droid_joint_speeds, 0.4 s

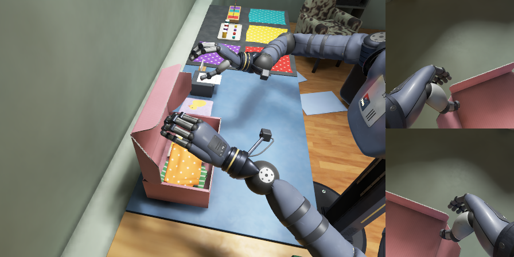R joints 72 32 -72 108 -18 -53 95, 664 -14 1151, 83 39 -40, 45 -3 89, 61, tips 15 9 124, 21 85 126, 4 84 125, -13 84 122, -28 87 110. L joints 45 60 -36 108 -1 -18 81, 663 264 1150, 83 -39 -41, -45 -3 -89, 60, tips 15 -9 124, 21 -85 125, 4 -84 125, -13 -84 122, -28 -89 109. Torso joints 654. Base. Camera 551 648 1588, 14 -66 -73, -98 -19 -1

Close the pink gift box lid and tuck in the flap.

[0.04, 0.32, 0.09, 0.03, 0.60, 0.54, 0.09, 0.33, 0.000, 0.000, 0.000, 0.000, 0.000, 0.000, 0.000, 0.000, 0.000, 0.000, 0.000, 0.000, -0.001, 0.005, -0.003, 0.78, 0.42, -0.94, -0.25, 0.88, 0.61, 0.01, 0.34, 0.000, 0.000, 0.000, 0.000, 0.000, 0.000, 0.000, 0.000, 0.000, 0.000, 0.000, 0.000, 0.000, 0.000, 0.000, -0.001, 0.000, 0.000, 0.000]
